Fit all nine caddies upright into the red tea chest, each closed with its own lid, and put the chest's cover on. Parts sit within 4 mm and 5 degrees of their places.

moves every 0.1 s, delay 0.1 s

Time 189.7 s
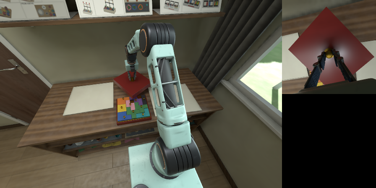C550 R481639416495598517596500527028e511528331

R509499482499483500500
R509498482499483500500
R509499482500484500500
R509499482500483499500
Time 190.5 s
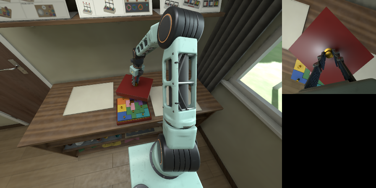C550 R488639401487598512569500573028e524520325

R509499482500483500500
R509500483500484500500
R508501484500486500500
R507503486499488499500
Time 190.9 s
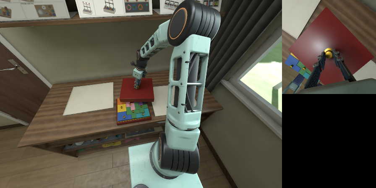C550 R492640393484598509547500588028e531518322

R505506491499492499500
R502507495500495500500
R501504498
hold
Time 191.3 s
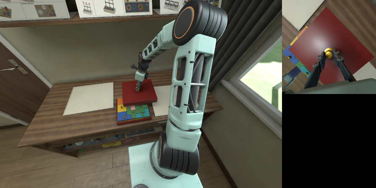C550 R494642389484598506535500594028e533518322

R500498500500500500500
hold
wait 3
R498499493
R494499484
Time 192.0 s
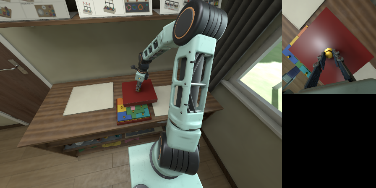C550 R494642388484598506534500594028e534518322

R489499473
R486499466
R485499461
R484499460
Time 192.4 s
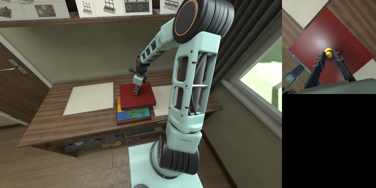C550 R490643378484598507534500594028e531514316

R485500462
R487503466499499500500
R491510478
R496517490
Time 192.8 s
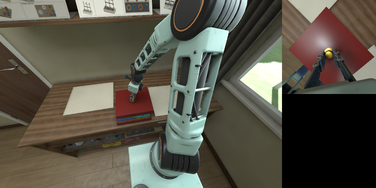C549 R483643362484598506534499594028e527509308

R499517497
R500513499
R500506500
hold
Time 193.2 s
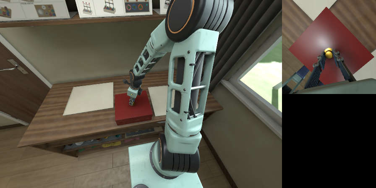C550 R482650359484598506534500594028e525511312

hold
hold
R500503499
R500507499
R500508499
